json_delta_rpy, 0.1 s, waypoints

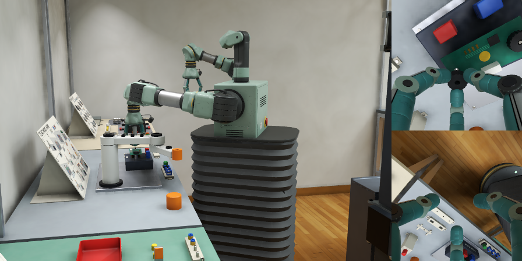R 422 -519 298, 0 1 -100, -69 72 1, 49, tips 0 -33 147, 28 16 146, -28 16 147. L 558 -80 104, 0 0 -100, -48 88 0, 19, tips 0 18 146, 14 -8 146, -16 -9 146. Base. Camera -338 1688 522, 31 -93 -18, -95 -31 -1

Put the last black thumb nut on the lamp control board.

{"right": {"position": {"x": -0.4, "y": 0.6, "z": 0.4}, "rotation": {"roll": -0.2, "pitch": 0.1, "yaw": 0.5}, "grip": 0.34, "thumb": {"thumb_x": 0.0, "thumb_y": 0.6, "thumb_z": 0.1}, "index": {"index_x": 1.0, "index_y": 0.9, "index_z": 0.1}, "middle": {"middle_x": 0.5, "middle_y": -0.6, "middle_z": -0.1}}, "left": {"position": {"x": -0.5, "y": -0.5, "z": -5.4}, "rotation": {"roll": 0.1, "pitch": 0.0, "yaw": -0.4}, "grip": 0.03, "thumb": {"thumb_x": 0.0, "thumb_y": -8.7, "thumb_z": -3.8}, "index": {"index_x": -11.1, "index_y": 6.4, "index_z": -5.3}, "middle": {"middle_x": 10.2, "middle_y": 6.5, "middle_z": -5.0}}, "base": {"forward": 0.4, "left": -0.1, "turn_left": -0.1}}
